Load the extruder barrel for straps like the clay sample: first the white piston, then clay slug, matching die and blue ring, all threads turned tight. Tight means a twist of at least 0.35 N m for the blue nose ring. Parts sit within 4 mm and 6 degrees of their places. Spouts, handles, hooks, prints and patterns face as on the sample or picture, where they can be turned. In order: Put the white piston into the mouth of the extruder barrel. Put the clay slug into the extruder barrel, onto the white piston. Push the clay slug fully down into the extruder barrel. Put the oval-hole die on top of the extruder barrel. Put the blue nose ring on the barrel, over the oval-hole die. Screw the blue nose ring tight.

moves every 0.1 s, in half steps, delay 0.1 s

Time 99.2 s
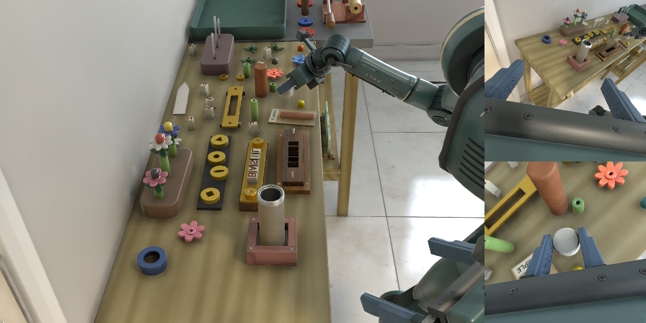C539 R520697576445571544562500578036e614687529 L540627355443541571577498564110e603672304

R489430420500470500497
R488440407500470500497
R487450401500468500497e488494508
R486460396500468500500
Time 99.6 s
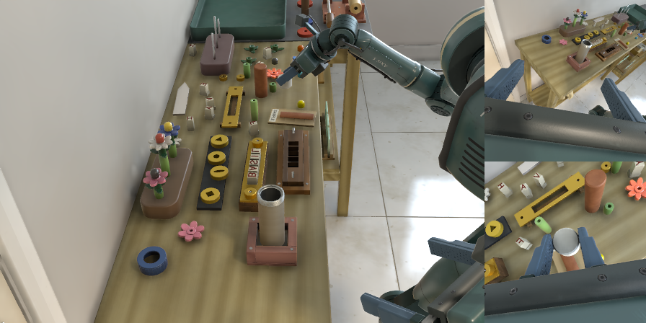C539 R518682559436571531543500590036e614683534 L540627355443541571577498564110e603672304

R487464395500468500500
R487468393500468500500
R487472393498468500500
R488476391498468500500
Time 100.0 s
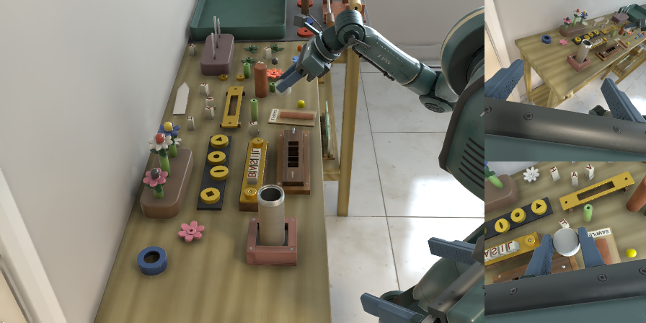C539 R515674536431571515521499598036e610682535 L540627355443541571577498564110e603672304

R490478391500468500500e459498501
R490480391500470500500
R488484389500470500500
R488486389500468500500
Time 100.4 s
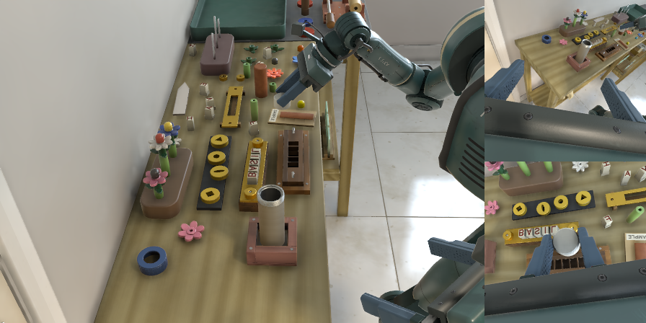C539 R513669512430571499497499600036e601681536 L540628355443541571577498564110e603672304

R490486389498468500500
R490486389498468500500e432504473
R490488389500468500500e428506463
R490490389500468500500
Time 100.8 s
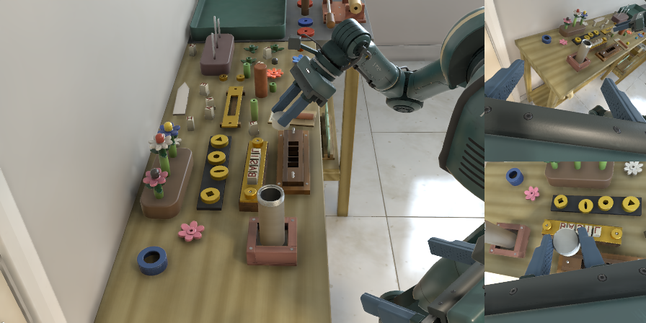C539 R511666488432571482474500597036e587680532 L540627355443541571577498564110e603672304

R490492389500470500500
R491494393500470500497
R493496404500472500497
R496496427498480500497
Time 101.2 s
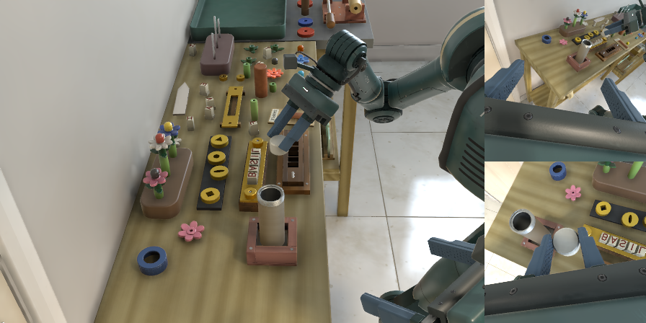C539 R510664464438571467453499588036e572680523 L540628355443541571577498564110e603672304

R496498452498486500497
R499498477500492500497
R500500492500498500497
R500500500498500500497
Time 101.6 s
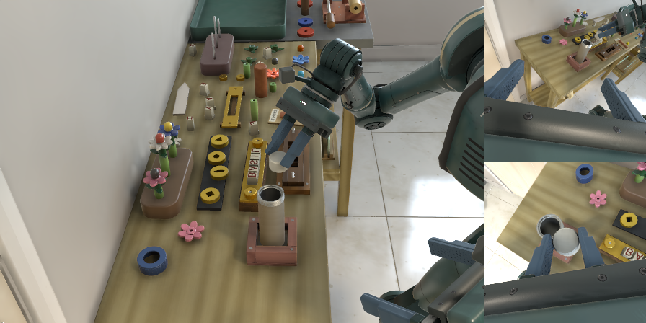C539 R509663452442571460443500582036e566680517 L540628355443541571577498564110e603672304

R500500502498500500497
R500500502500500500497
R498500498500500500497
R493504484500500502497
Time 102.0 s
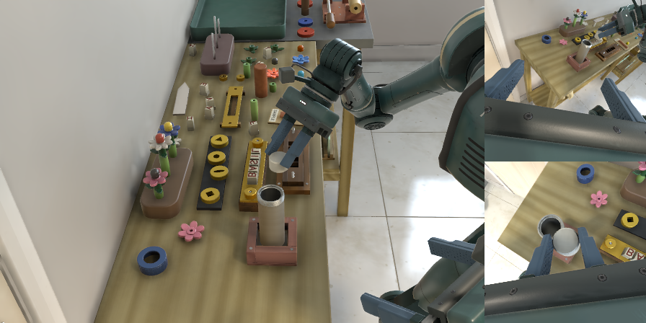C539 R509663452442571459443500582036e566680517 L540627355443541571577498564110e603672304

R487506466500500502497
R481508455e478506462
R480510452e479504458
R486512462
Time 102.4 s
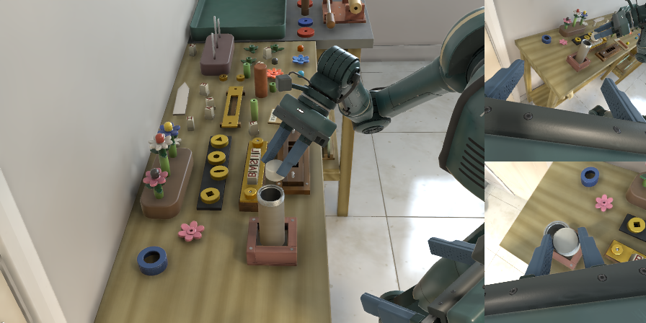C539 R506664446442571459443500582036e563680513 L540628355443541571577498564110e603672304

R491514475
R497518487500500500497
R499520496500502500497
R500520500500500500497
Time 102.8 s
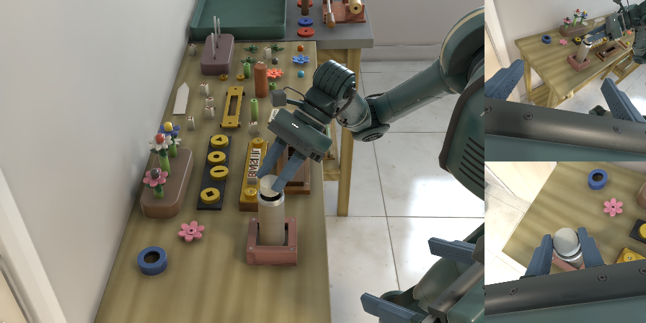C539 R504667440442571459443500582036e562682508 L540628355443541571577498564110e603672304

R500518502500500500497
R500512502500500500497
R500508500500500500497
R500504500500500500497
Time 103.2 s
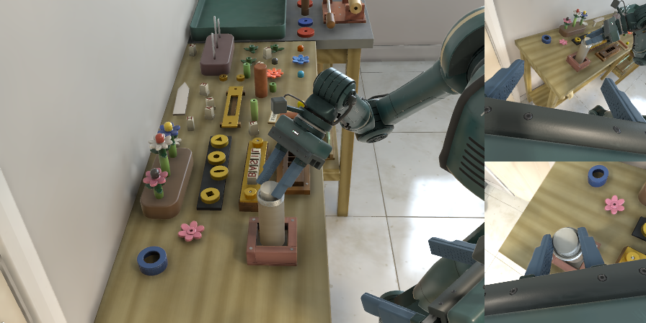C539 R504671440442570459443500582036e564683509 L540627355443541571577498564110e603672304

hold
R500504500502500498510
hold
hold
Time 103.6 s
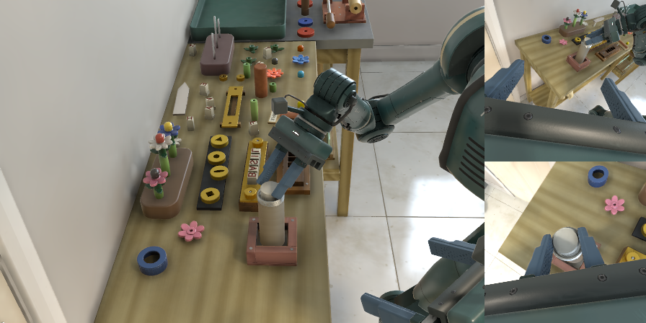C539 R504671440441570460443500582038e564683509 L540628355443541571577498564110e603672304

hold
hold
hold
R499480506500502500505
R498460518500504500500
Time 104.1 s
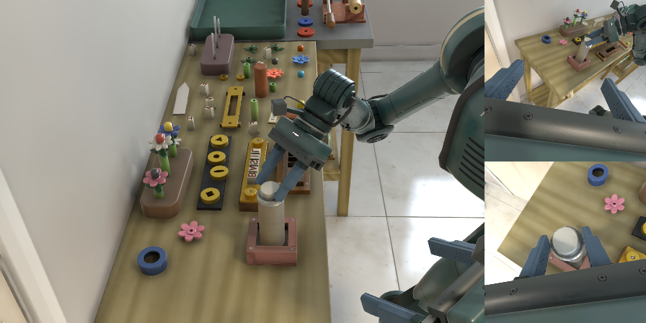C539 R504671440442571460443500582047e564683509 L540627355443541571577498564110e603672304

R499460551498512500500e491468541
R499472586498522500500e512470564
R499480606500526500500
R500490609500526500500
